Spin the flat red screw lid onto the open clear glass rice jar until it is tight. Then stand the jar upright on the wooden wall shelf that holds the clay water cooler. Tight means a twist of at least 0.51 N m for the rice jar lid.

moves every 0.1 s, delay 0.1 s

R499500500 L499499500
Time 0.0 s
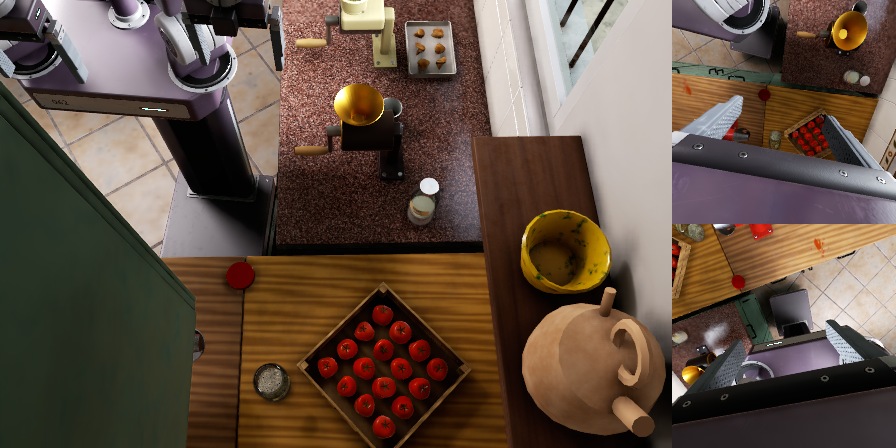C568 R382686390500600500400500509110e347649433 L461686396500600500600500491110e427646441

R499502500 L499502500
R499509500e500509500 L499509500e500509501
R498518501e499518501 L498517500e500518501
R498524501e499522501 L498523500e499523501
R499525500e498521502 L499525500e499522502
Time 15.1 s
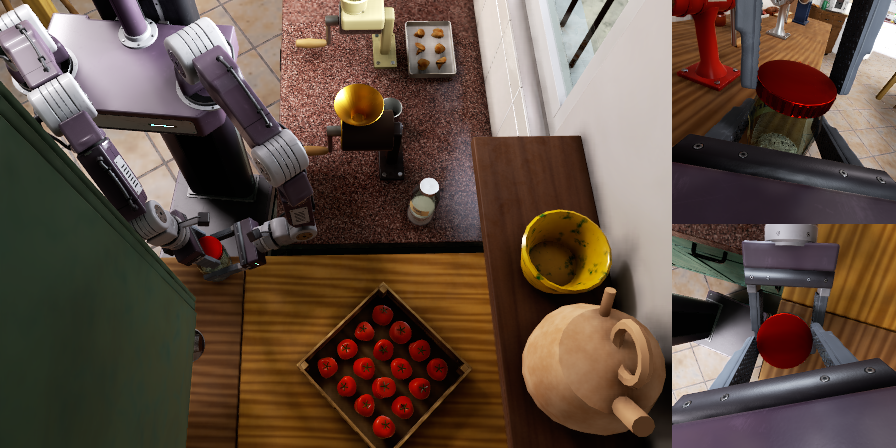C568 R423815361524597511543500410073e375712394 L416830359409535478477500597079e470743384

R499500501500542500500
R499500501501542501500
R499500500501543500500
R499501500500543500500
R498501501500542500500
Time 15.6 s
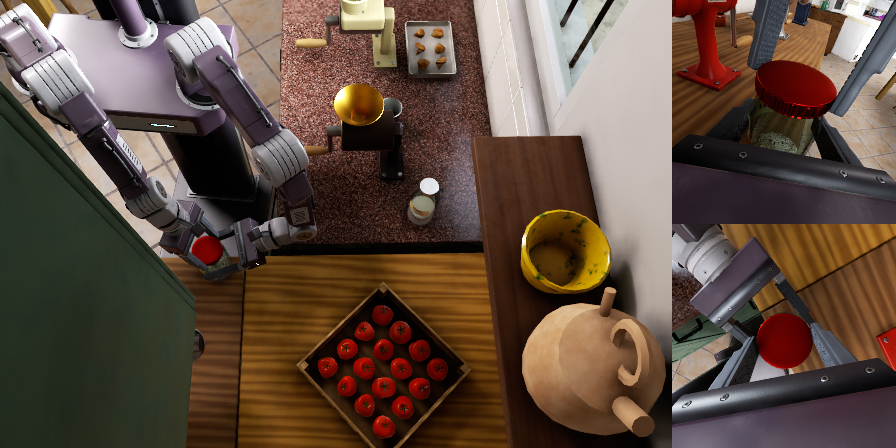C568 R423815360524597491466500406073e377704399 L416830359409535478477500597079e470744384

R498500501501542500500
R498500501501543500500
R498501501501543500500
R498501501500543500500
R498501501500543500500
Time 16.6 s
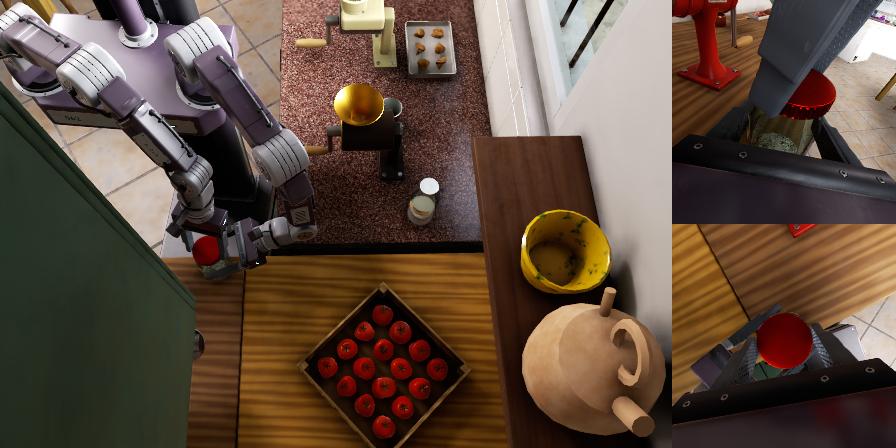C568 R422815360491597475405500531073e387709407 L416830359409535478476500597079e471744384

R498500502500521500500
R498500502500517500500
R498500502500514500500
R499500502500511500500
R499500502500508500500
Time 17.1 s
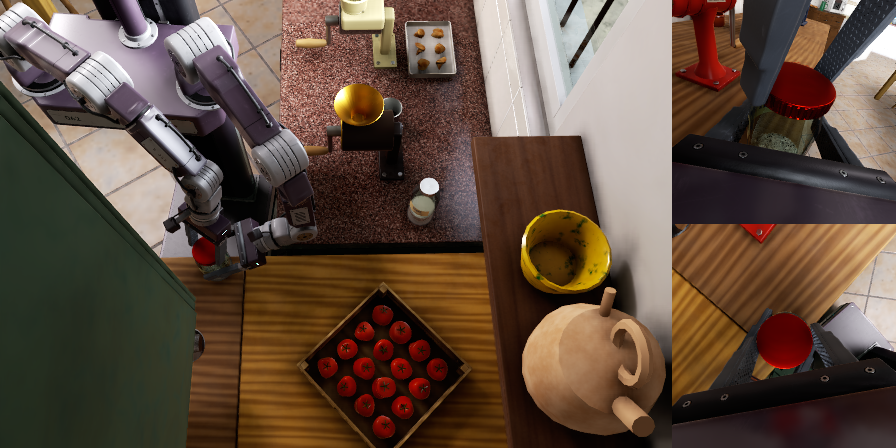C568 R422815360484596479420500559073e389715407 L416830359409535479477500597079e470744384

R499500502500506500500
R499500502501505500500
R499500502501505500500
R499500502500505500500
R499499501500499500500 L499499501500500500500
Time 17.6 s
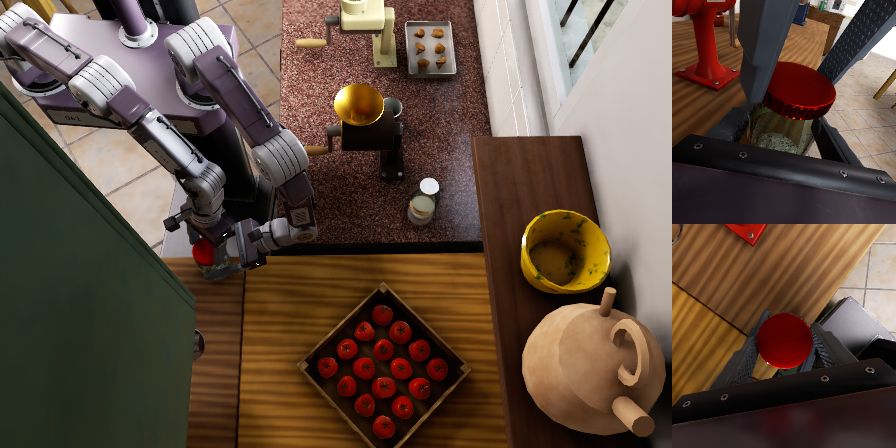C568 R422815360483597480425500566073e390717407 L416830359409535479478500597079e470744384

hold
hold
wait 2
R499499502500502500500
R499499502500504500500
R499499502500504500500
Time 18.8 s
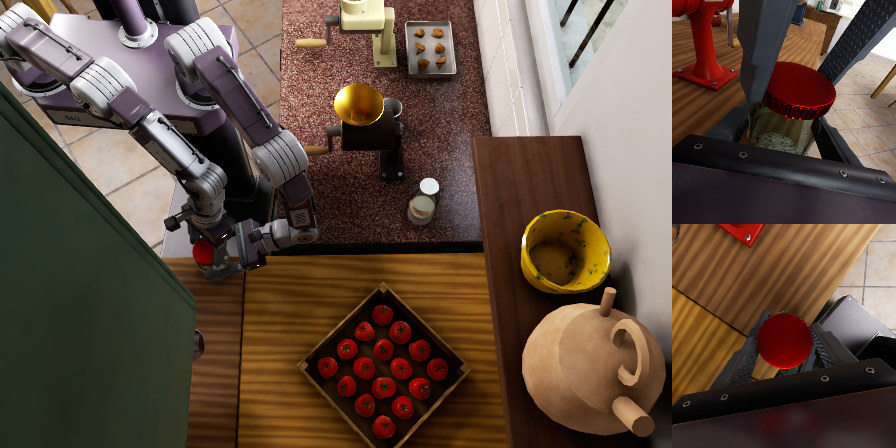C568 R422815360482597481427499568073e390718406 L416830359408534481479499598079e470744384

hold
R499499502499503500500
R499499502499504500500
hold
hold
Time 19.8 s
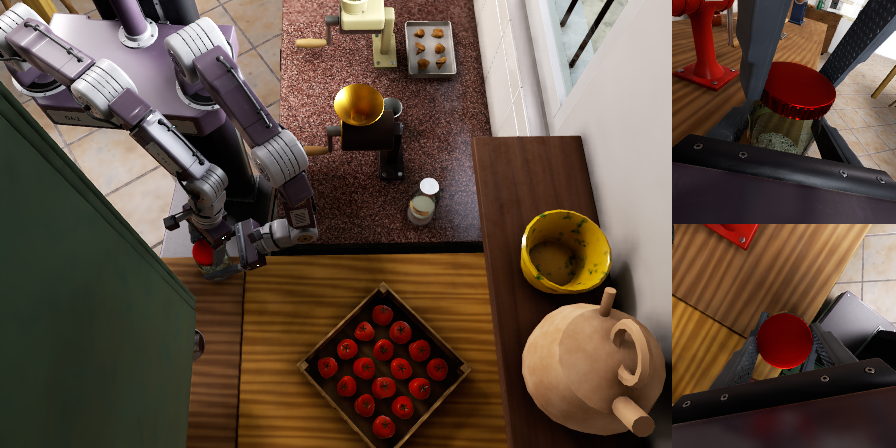C568 R422816360481597482430500572073e390719406 L416830359408535481479499598079e470744384

R498499502500510500500
R498499501500512500500
R499499501500499500500 L499499501500500500500
hold
hold
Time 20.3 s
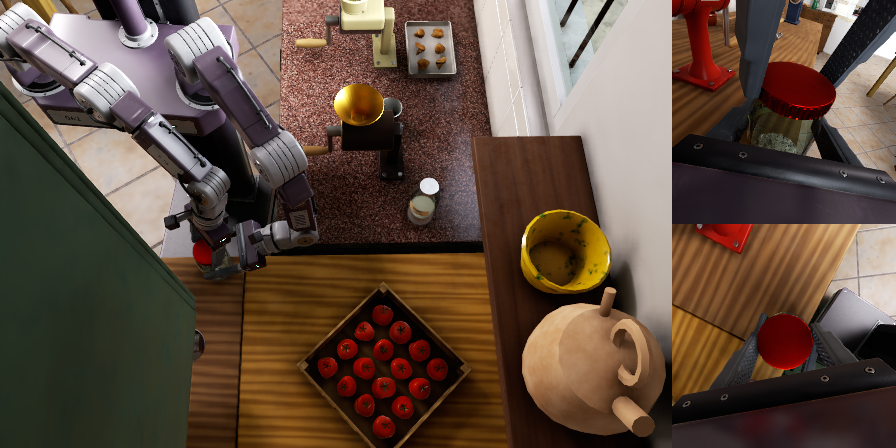C568 R422815360479596484435499576073e390721406 L416830359408534482481499598079e470745384

hold
hold
R499499502500502500500
R499499502500504500500
hold
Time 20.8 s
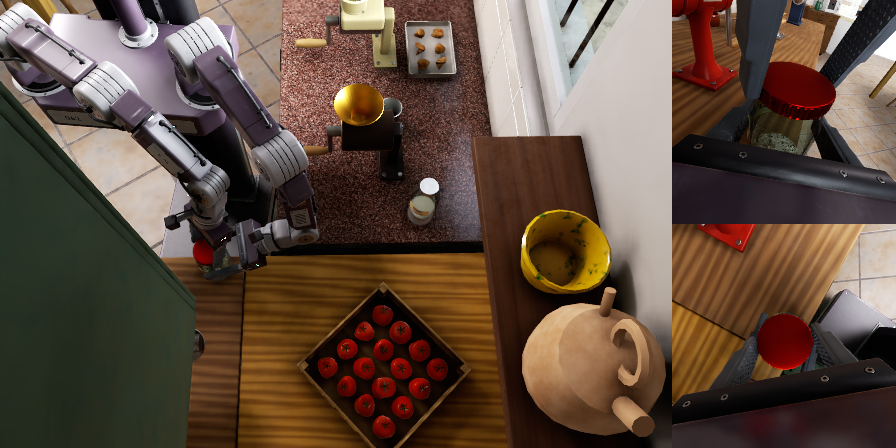C568 R422815360479596483434499575072e390721406 L417830360408534482480499598079e470745384

hold
R499499502500504499500
R499499502500505499500
hold
R499499501500504500500
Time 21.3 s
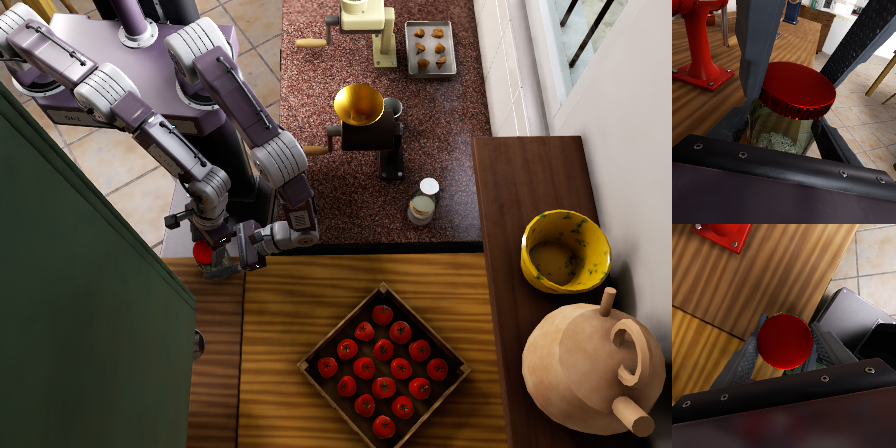C568 R422815360479596484437499577072e390722406 L417830360407534484483499599079e470745384

hold
hold
hold
R498499502499503499518
hold
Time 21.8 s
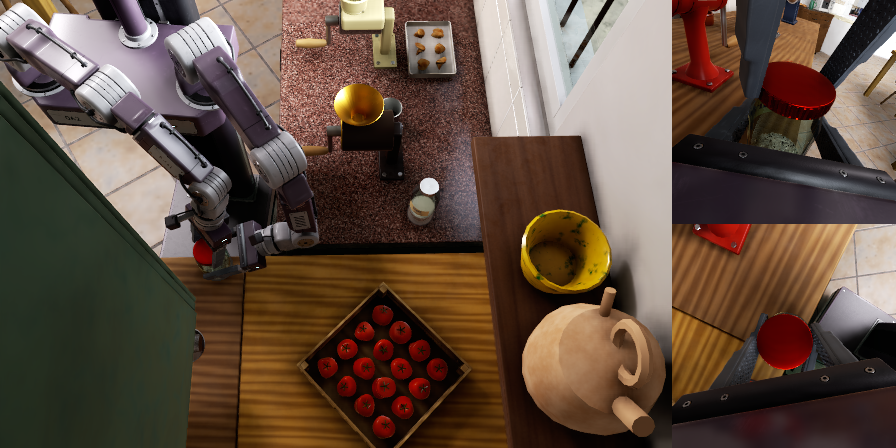C568 R422815360479596485437498578072e390722406 L417830360407534485483499599079e470745384

hold
hold
R499496501
R499489501500501500500
R496479503
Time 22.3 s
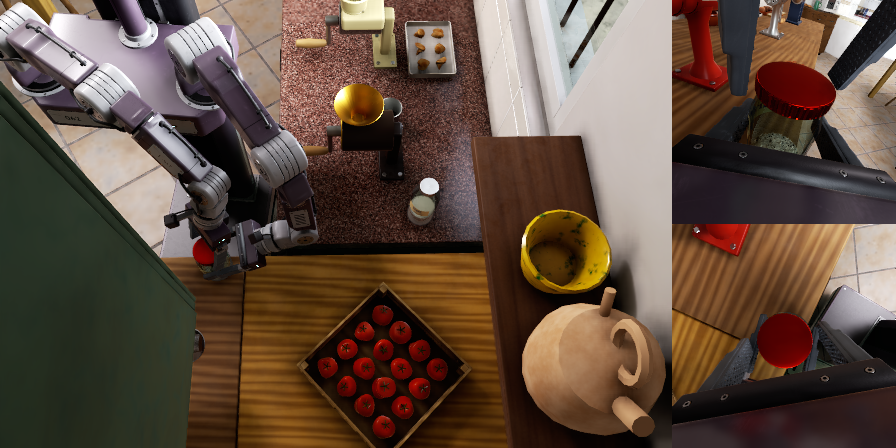C568 R422814360479597484439499579090e390721406 L417830359408534482481499598079e470745384

R491467505
R483462507 L503495502
R475465510 L509489503
R473474511 L519480503500497500500
R478483509 L530470503500493500500
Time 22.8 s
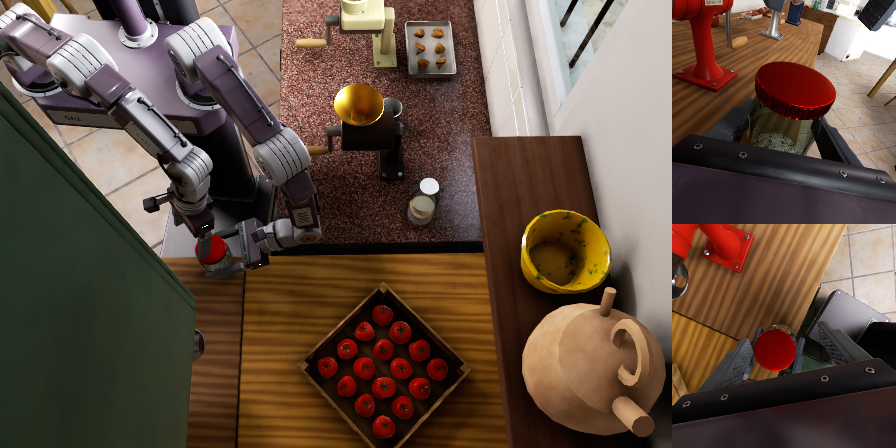C568 R414799363479597484439500579090e385704408 L419827360408534482480499598079e471743385

R487491506 L537463503500489500500
R494496504 L539459503500486500500
L539457502500483500500
L538457502499482501500
L537456502499483501500
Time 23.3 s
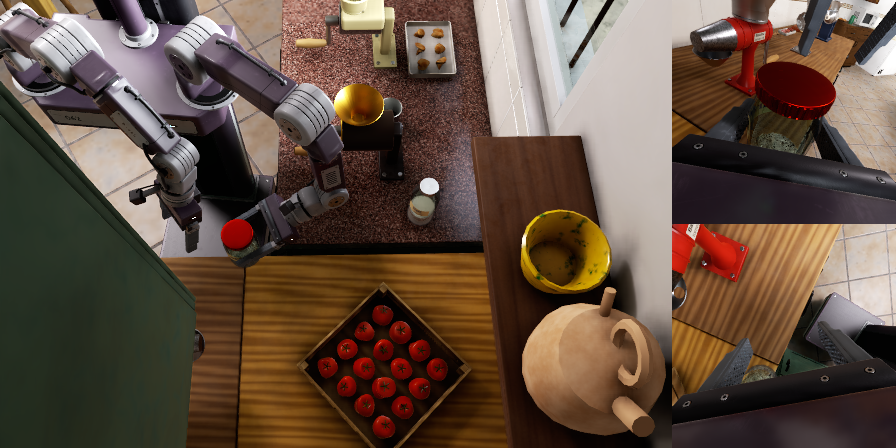C568 R410795364479597485439499579090e382696410 L440808361416535459456499590079e483724396

L537455502500483500500
R499499501 L536454502500483500500
L535454502499483501500
L534453502499482501500
L534453502500482500500
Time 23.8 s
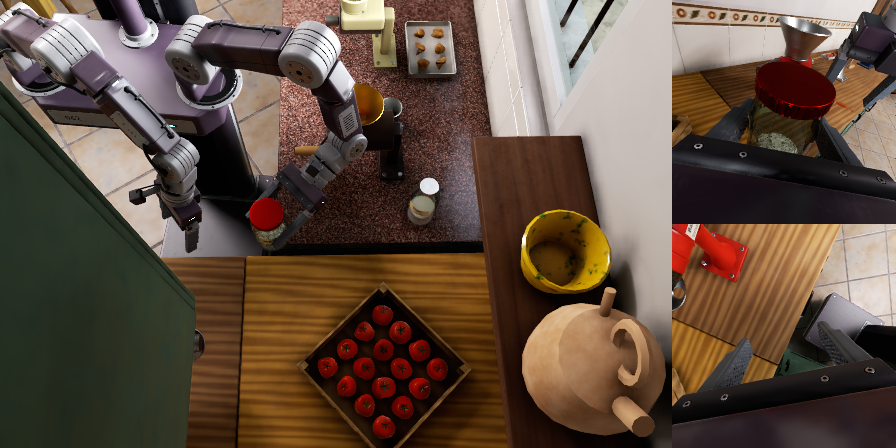C568 R410795364479597485439499579090e382697410 L459784362433535435430499572079e486702413

L534453502500483500500
L534453502499483501500
L535453502499482500500
L535453502499482500500
L534453503499483500500
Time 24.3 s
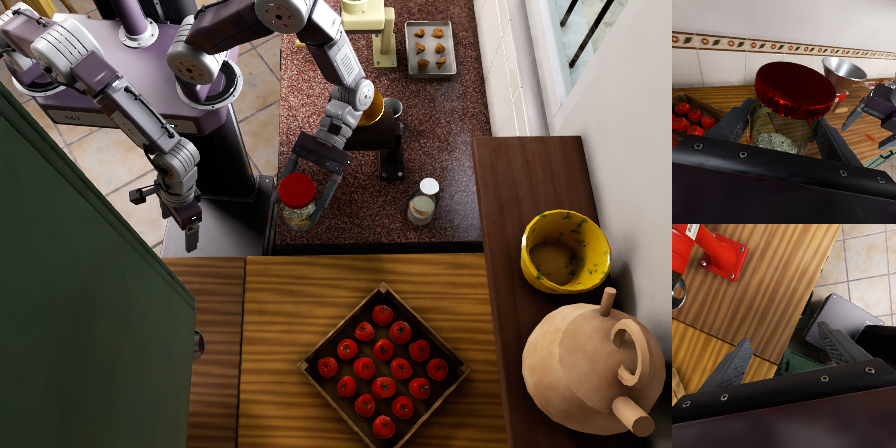C568 R410795364479596485439499579090e382697410 L479760363458535416411499545079e477683427

L535453503499483500500
L536453503499482500500
L535453503499482500500
L535453504500482500500
L536453504500482500500
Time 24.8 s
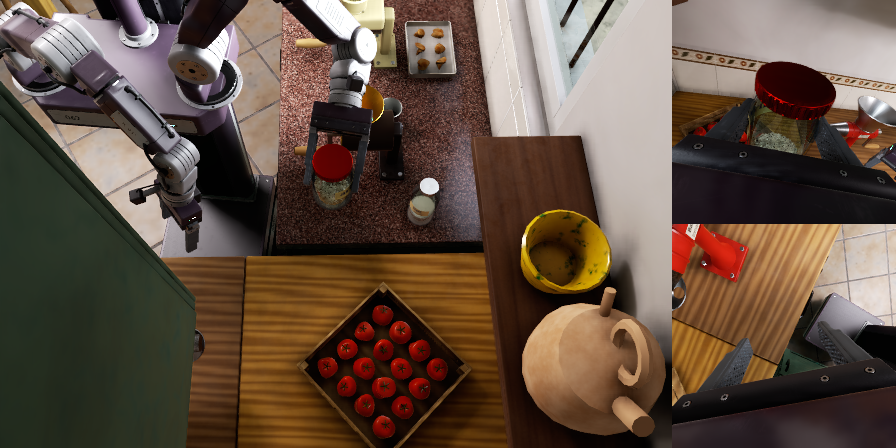C568 R410795364479596485439499579090e382697410 L498736364486535407401499514079e462670435

L537454504499482499500
L539456503499482499500
L542458503499482500500
L544460502500482500500
L547464501500482499500
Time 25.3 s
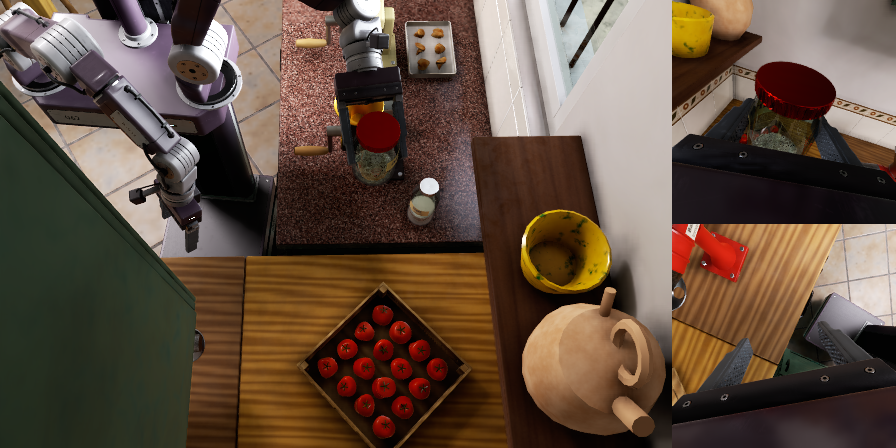C568 R410795364479596485439499579090e382697410 L519713366516535408402499482079e450665437

L550468500499481499500
L553474499499481499500
L556481498500481499500
L557489497500482499500
L558496495499482500500
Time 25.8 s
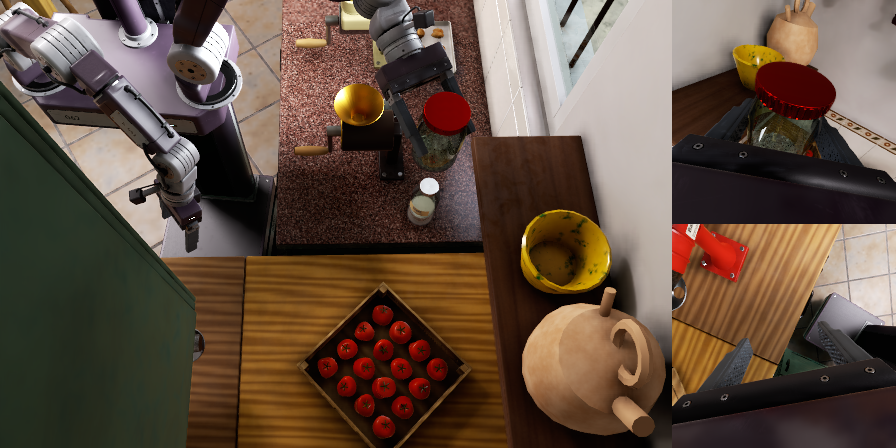C568 R410795364479596484439499579090e382697410 L551699365548535420414499449079e456667434

L559501494499481500500
L558503494500481499500
L555506495500484499500
L552512494500488499500
L543516495500492499500
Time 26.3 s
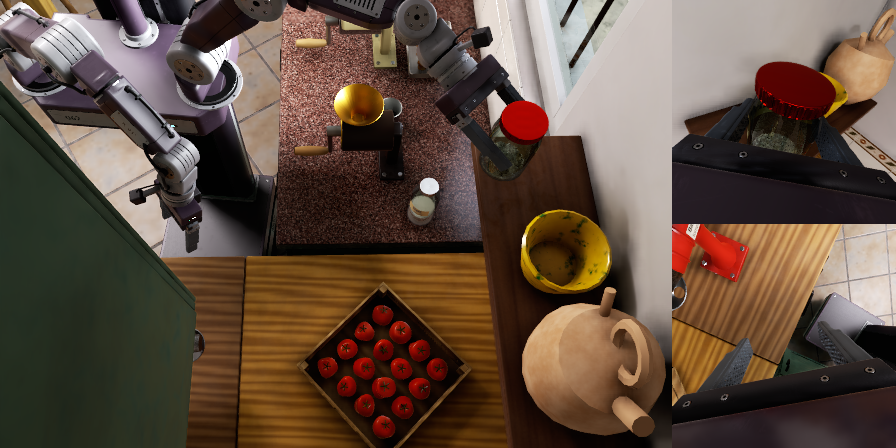C568 R410795364479597484439499579090e382696410 L578701362568535435431498427079e469676427

L530516497
L516511499
L505505500
hold
hold
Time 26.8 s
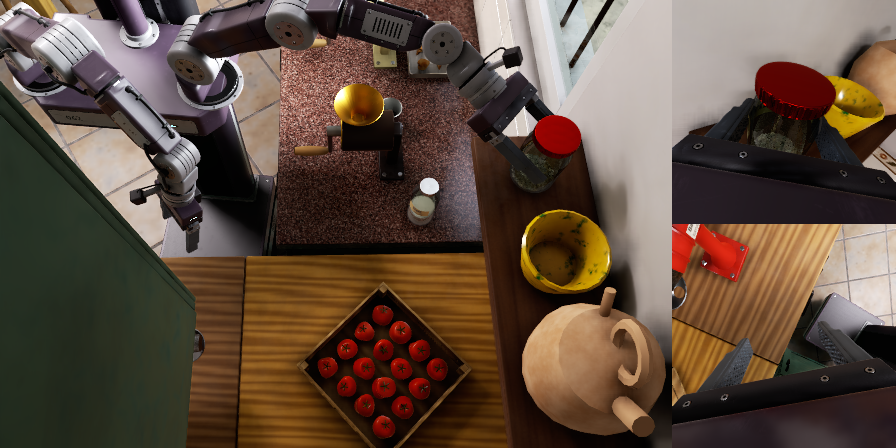C568 R410795364479596485439499579090e382696410 L590707360571534439435499424079e481688423

hold
hold
hold
hold
L497499502
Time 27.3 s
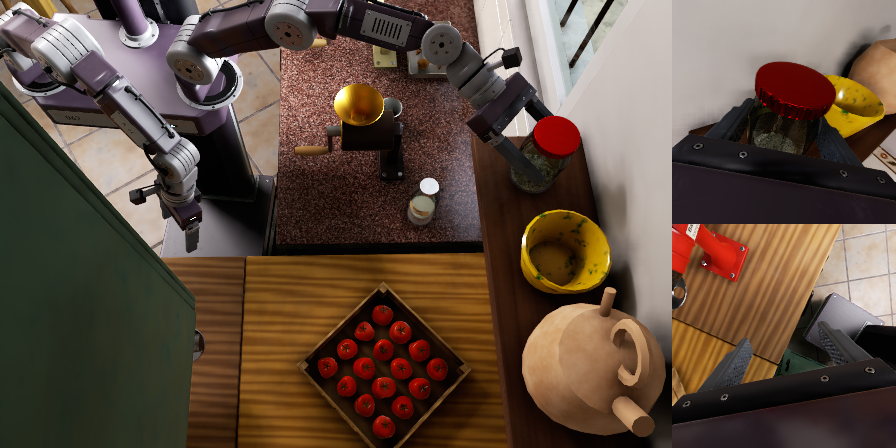C568 R410795364479596485439499579090e382696410 L590707360571535439435499424079e481688423

hold
hold
hold
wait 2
L498501501
L497503501
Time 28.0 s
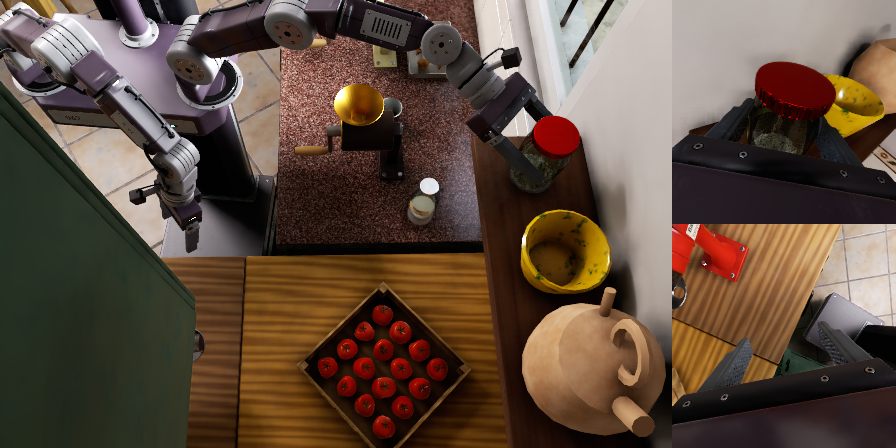C568 R410795364479596485439499579090e382696410 L590707360571535439435499424079e481688423

L497504501
L497504502
L498504502
L498504502
L498504501
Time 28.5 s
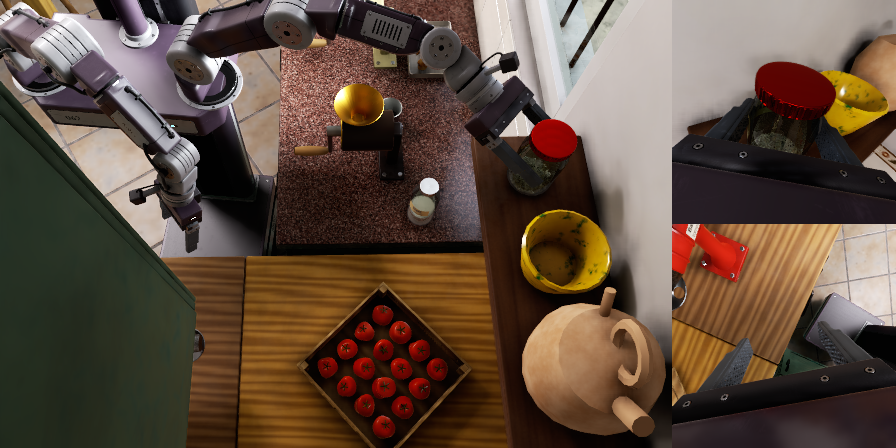C568 R410795364479596485439499579090e382696410 L590710360571535439435499424079e480688423

L497504501
L497504501
L498498501
L498498501
hold
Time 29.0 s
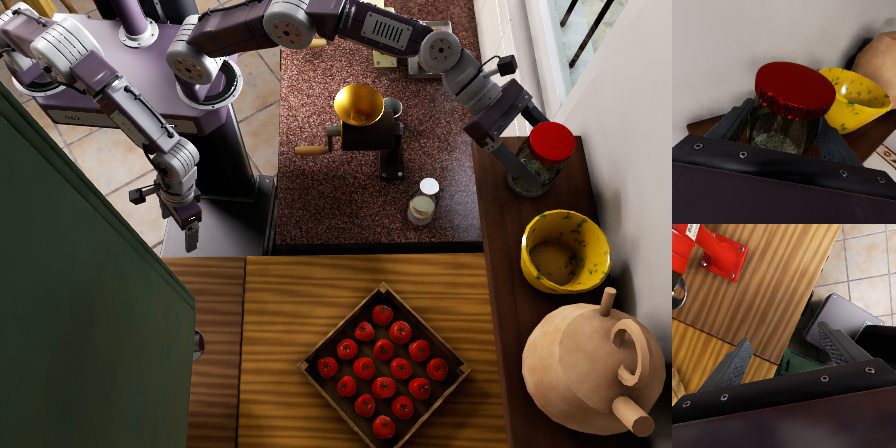C568 R410795364479597485439499579090e382696410 L590712360571534439435499424079e481688423

hold
hold
hold
L497499502500500499526
hold
L498499502500500500500
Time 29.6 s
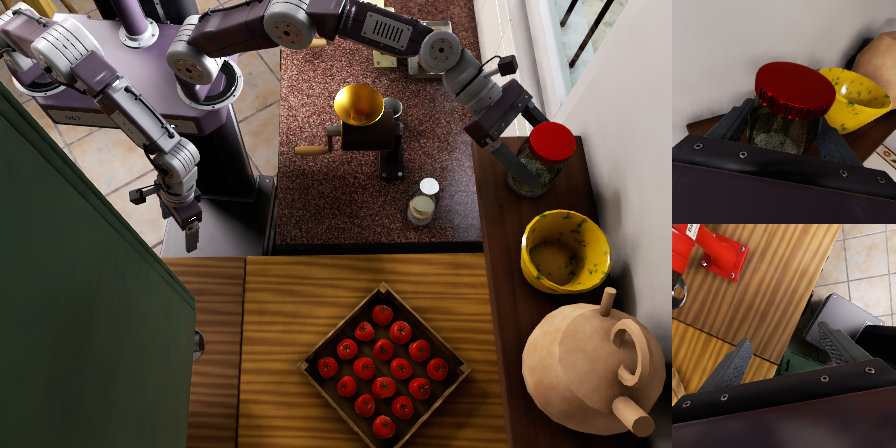C568 R410795364479596485439499579090e382696410 L590712360571534439435499424079e480688423

L498499501
L498500501
L494499504
L489497509
L481494516
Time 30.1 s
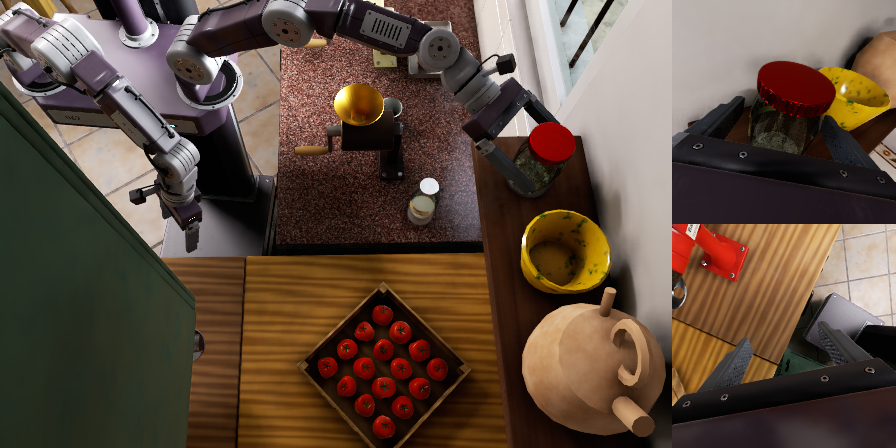C568 R410795364479596485439499579090e382696410 L589711361571535439435499424105e480687423

L473493523
L465491529
L460490533
L465492529
L476495521
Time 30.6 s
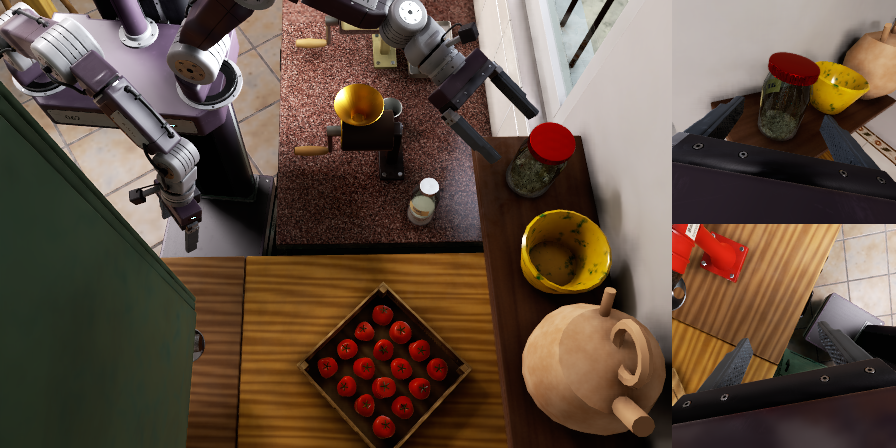C568 R410795365479596485439499579090e382697410 L574707375572534439435499424105e465673431

L487498510
L495500503
hold
hold
hold
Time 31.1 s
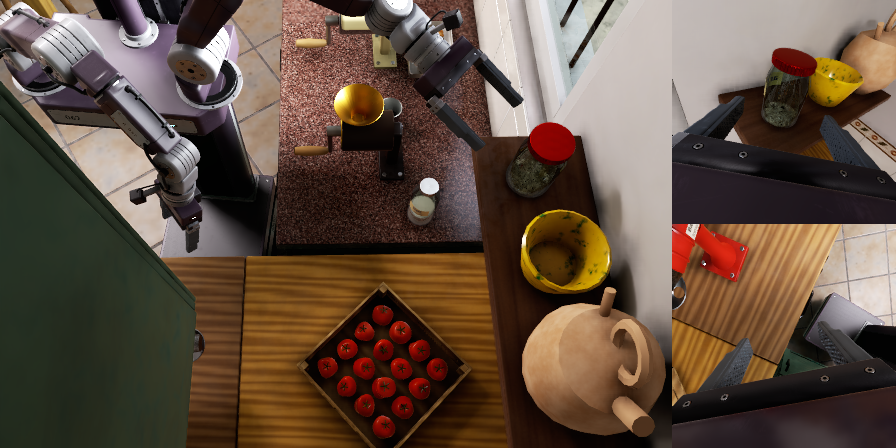C568 R410795364479596485439499579090e382697410 L569707378571534439435499424105e459669434

hold
hold
L498498501
L498498501
hold
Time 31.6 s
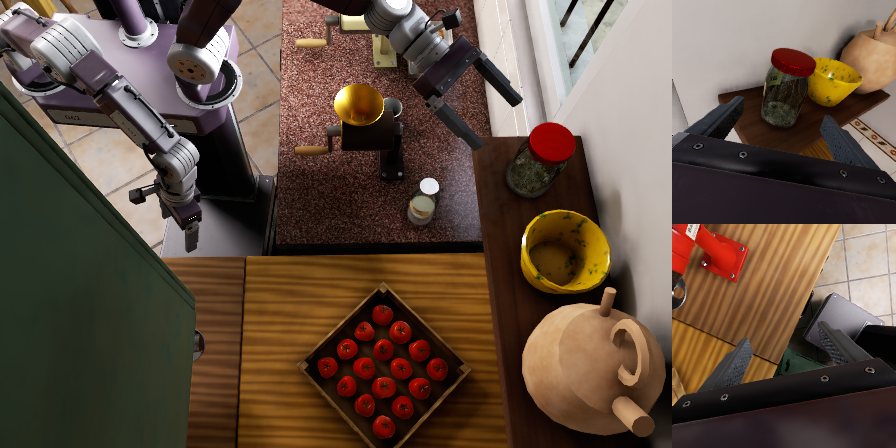C568 R410795365479596485439499579090e382697410 L569706378571534439435499424105e459669434

hold
hold
hold
hold
hold
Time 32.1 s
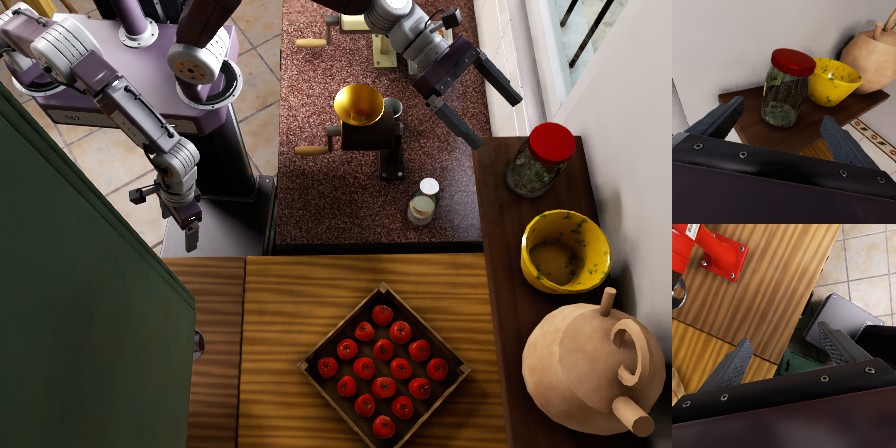C568 R410795365479596485439499579090e382697410 L569706379571534439435499424105e459669434

hold
hold
hold
hold
hold
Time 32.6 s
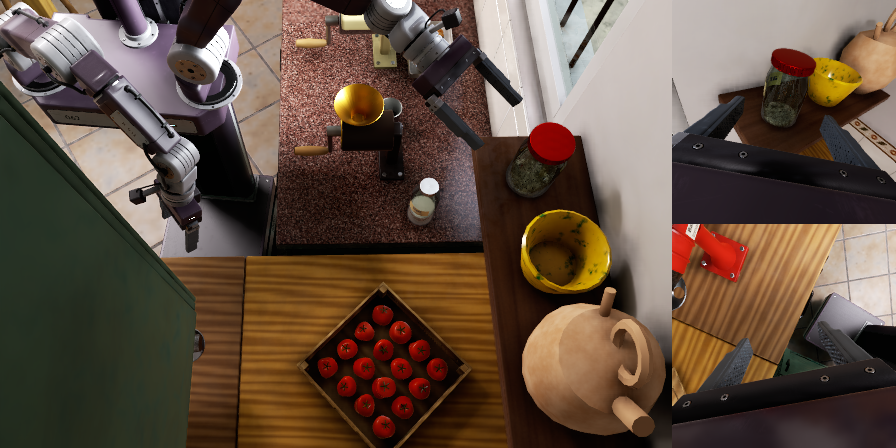C568 R410795364479596485439499579090e382697410 L569706379571534439435499424105e459669434

done
